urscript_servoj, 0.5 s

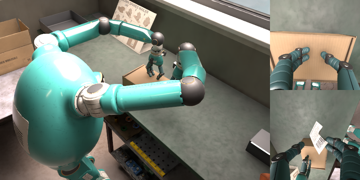R joints 110 78 -90 107 -72 69 43, 485 -218 196, 12 19 -97, -99 -10 -14, 57, tips 0 -37 146, 12 37 147, -12 37 147. L joints 103 28 -80 69 -85 84 -23, 535 -2 106, 0 0 -100, 9 -100 0, 30, tips 0 24 145, 12 -22 146, -12 -23 146. Torso joints 464. Base. Camera -275 -849 982, 47 60 -64, 79 -62 0
servoj([1.9138, 1.3593, -1.5645, 1.8639, -1.2562, 1.2112, 0.7518]) # right
rq_move(139) # right
set_thumb([0.000, -0.037, 0.146]) # right
set_index([0.012, 0.037, 0.147]) # right
set_middle([-0.012, 0.037, 0.147]) # right
servoj([1.7940, 0.4950, -1.4038, 1.2080, -1.4908, 1.4710, -0.3981]) # left
rq_move(195) # left
set_thumb([0.000, 0.024, 0.145]) # left
set_index([0.012, -0.022, 0.146]) # left
set_middle([-0.012, -0.023, 0.146]) # left
set_torso([0.464])
set_base([0.000, 0.000, 0.0000])

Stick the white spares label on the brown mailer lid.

servoj([1.9931, 1.2271, -1.5625, 1.7726, -1.2170, 1.2935, 0.5147]) # right
set_index([0.012, 0.038, 0.147]) # right
set_middle([-0.012, 0.036, 0.147]) # right
servoj([1.8226, 0.5992, -1.3758, 1.2971, -1.4554, 1.5204, -0.4017]) # left
rq_move(191) # left
set_thumb([0.000, 0.024, 0.146]) # left
set_index([0.012, -0.025, 0.147]) # left
set_middle([-0.012, -0.023, 0.147]) # left
set_torso([0.462])
